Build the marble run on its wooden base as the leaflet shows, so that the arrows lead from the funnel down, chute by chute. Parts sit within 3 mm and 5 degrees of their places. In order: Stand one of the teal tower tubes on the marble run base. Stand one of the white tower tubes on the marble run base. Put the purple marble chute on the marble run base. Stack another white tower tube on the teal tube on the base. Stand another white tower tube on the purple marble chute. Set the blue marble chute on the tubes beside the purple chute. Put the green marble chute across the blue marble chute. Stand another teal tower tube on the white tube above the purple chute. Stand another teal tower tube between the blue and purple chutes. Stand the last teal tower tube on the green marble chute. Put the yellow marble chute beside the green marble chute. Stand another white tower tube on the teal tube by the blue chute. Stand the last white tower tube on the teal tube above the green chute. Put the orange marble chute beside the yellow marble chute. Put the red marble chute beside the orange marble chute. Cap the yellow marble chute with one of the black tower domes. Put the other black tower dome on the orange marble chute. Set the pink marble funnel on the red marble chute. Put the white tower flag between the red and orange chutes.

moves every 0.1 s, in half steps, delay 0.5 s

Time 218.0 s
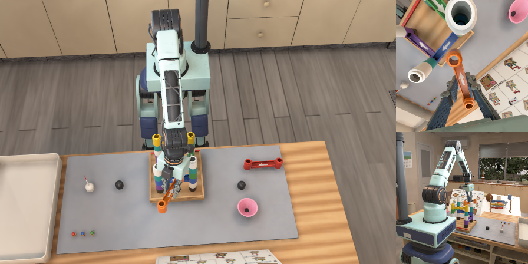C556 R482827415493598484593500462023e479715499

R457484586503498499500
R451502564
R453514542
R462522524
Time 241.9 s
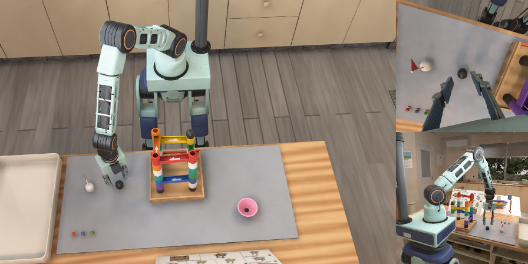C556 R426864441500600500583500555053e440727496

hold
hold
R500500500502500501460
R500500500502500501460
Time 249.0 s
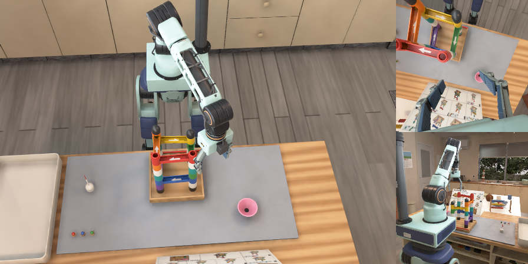C556 R520801425498600501583501555098e477713502

R559590485
R551594489499500497500
R540598492
R534598495
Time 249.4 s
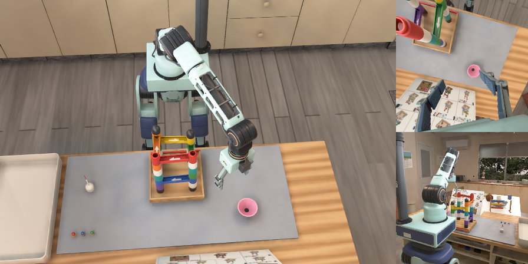C556 R537814417498600501583501555098e488725488

R522592499e514544481
R513578498e508538484
R506562499e505528489
R504546500e503518495
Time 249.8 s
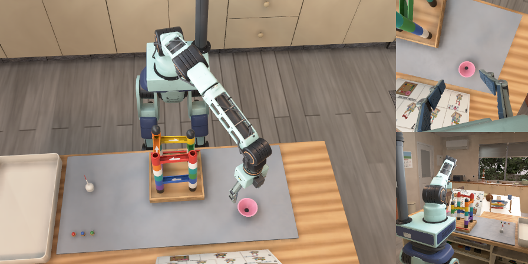C556 R550834414499600502584500555098e498738481

R502534501e500514496
R499528502
R500514500
R500504500
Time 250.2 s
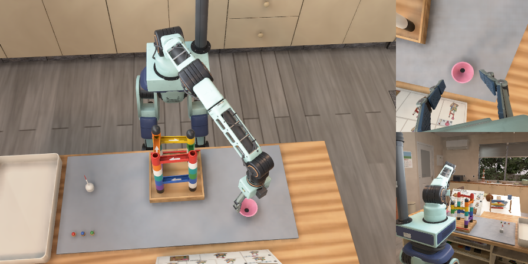C556 R554853414499600501583500555098e502749476

R500500500
hold
hold
hold
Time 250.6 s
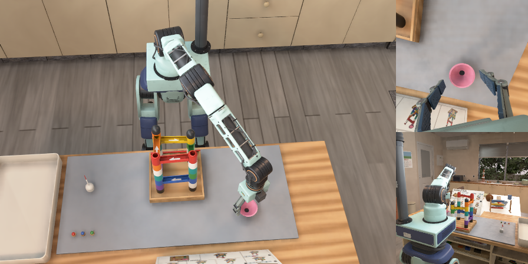C556 R554860414499600501583500555098e503753474

R500514500
R499528502
R501530503
R502522501
R500512500
hold
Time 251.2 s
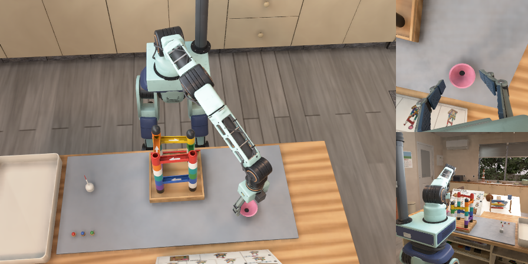C556 R554860414500600501583500555098e503754474

hold
R500500500
hold
hold
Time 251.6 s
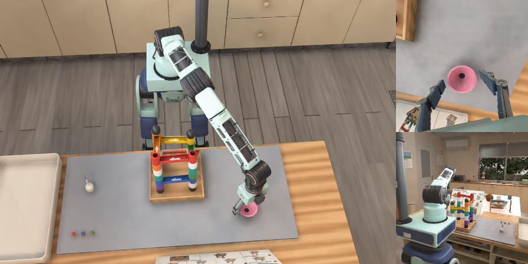C556 R554866414499600501583500555098e504756473

R500500500498500499460
R500500500498500499460
R500500500500500500460
R500500500500500500460
R500500500500500500460
R500502500500500500490
R500502500500500500490
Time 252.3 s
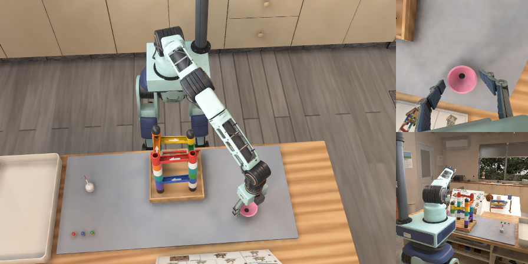C556 R554866414500600500583500555098e504756473

R500502500500500500490
R500486500
R500458500
R497428501
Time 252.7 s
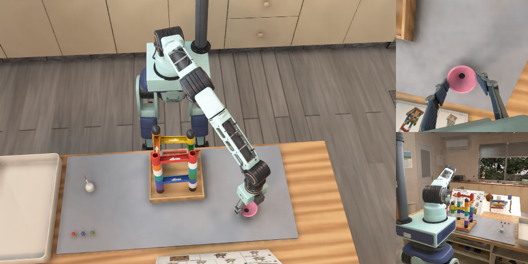C556 R554866414500600500583500555074e503756474

R493408503
R490400505
R483394508
R475394510
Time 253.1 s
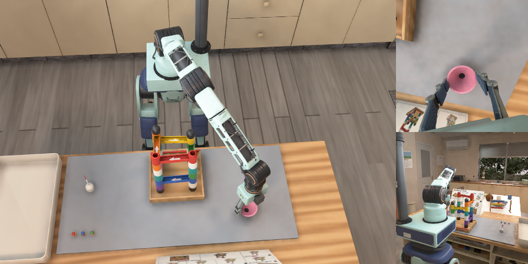C556 R554865414500600500583500555074e503756474

R468396513
R464400516
R458402519e464448532
R450406521e460450534
